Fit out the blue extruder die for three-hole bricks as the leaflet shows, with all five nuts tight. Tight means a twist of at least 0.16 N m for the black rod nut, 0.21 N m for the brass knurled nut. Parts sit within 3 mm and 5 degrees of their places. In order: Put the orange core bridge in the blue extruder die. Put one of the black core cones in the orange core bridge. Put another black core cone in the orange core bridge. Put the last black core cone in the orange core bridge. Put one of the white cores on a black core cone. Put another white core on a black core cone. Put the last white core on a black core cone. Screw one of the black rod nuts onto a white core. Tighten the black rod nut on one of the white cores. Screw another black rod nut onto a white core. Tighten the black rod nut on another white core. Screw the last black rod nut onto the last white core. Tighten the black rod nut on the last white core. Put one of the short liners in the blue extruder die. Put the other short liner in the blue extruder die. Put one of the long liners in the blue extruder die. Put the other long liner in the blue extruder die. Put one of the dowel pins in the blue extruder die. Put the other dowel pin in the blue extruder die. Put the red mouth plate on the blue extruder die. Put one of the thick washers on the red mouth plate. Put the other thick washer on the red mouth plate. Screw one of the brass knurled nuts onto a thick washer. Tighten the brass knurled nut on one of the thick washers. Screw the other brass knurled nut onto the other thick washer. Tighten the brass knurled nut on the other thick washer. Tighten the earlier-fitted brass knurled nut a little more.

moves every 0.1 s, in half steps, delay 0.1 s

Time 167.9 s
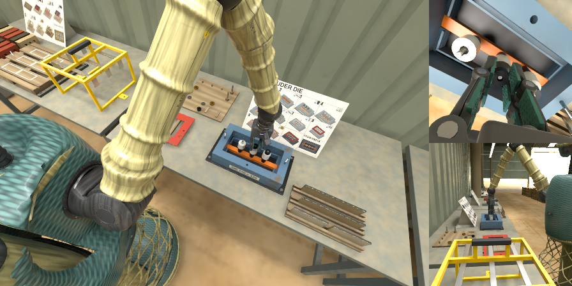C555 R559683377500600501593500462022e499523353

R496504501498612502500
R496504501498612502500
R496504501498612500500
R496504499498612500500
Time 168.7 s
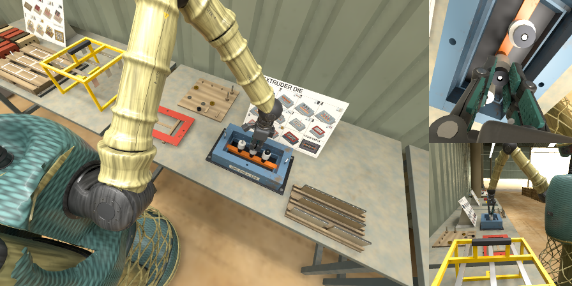C555 R559683377500600501455500411021e476538385

R496504501498612502500e455562566
R496504501500612502500
R496504501498612502500e462562555
R496504499498612502500
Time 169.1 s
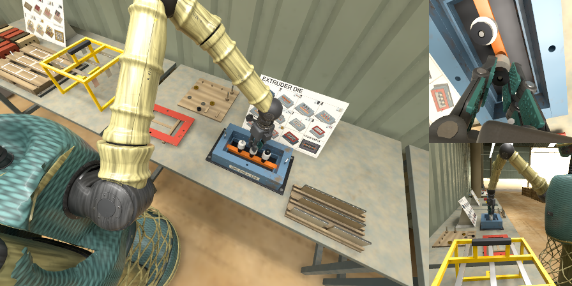C555 R559683377500600501404500474021e467550397

R496504501498612500500e468560546
R496504501500612500500e470558543
R496504501500610502500
R496504501498608502500e479550532
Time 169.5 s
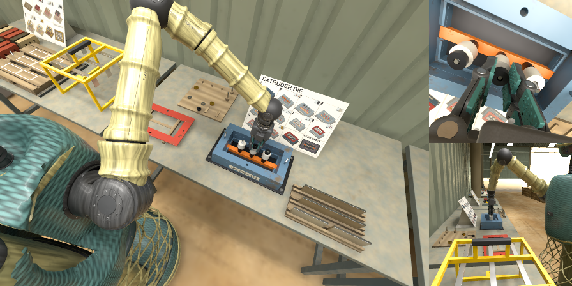C555 R559683377500600501415500553021e461561405

R496506501498608502500
R496506501500606502500e482546527
R496506501500606500513
R496506501500572500500
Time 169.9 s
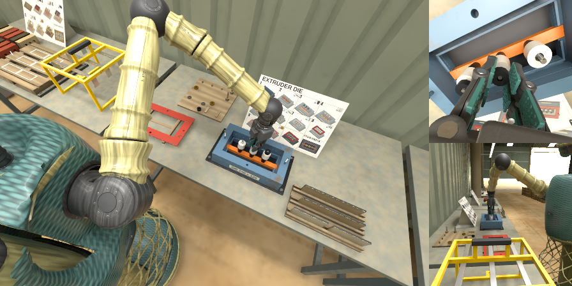C555 R559683377500600501478499598021e457570410

R496504501500530502500
hold
R500500498500498500500
R498500500500464500500e503492497
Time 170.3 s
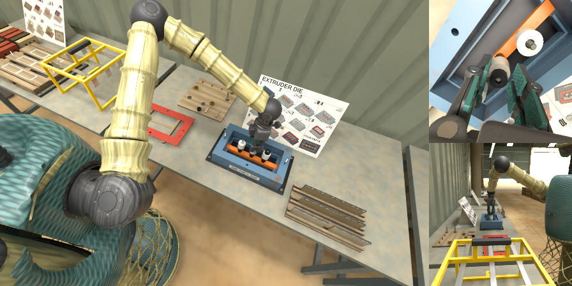C555 R559683377500600500501500600035e457571411

R498500500500420500500e509478488
R500498500500396500500
R500498500502392500500e517458477
R500498500502392500500
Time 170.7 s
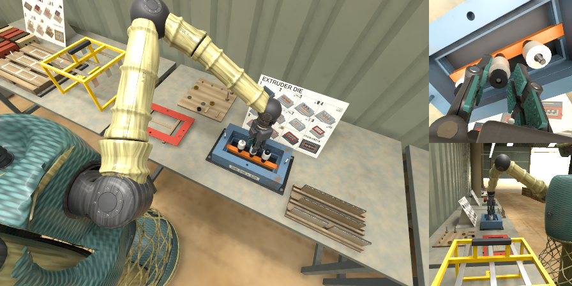C555 R559684377499600500446500584035e460564407

R498498500500390498500e520456472
R500498500500392498500
R498498500500390500500e524454466
R500498500500390500500
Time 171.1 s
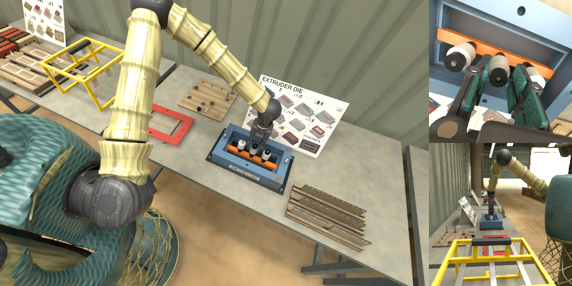C555 R559684377500600500402500518035e465554400

R500498500500392500500e530450457
R500498500500392500500e534450454
R500498500502392500500
R500498500502392500500e543448444
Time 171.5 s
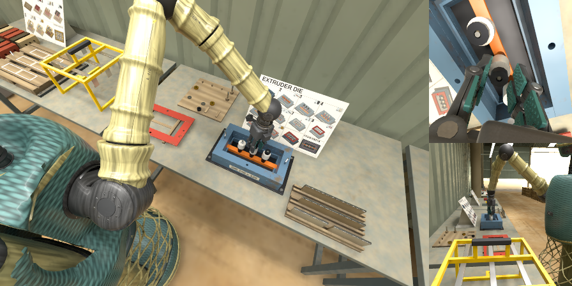C555 R559684377500600500419500441035e473543390

R500498498500392500500
R498498500500392500500
R498498502500392500500
R500500500500392500500e551458431
